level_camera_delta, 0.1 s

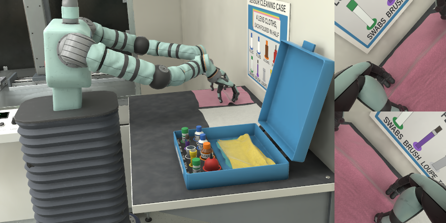R 229 578 1691, 4 100 0, 100 -4 5, 40, tips 12 10 104, 18 63 105, 3 64 105. L 218 579 1878, 4 100 0, -100 4 -6, 47, tips 12 -3 104, 18 -62 105, 3 -64 105. Base. Camera 591, -2 34 94, 100 7 0

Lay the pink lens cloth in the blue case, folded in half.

R503502501500500499481t500505500i500497500m500495500 L503502501500500499481t500493500i500503500m500505500
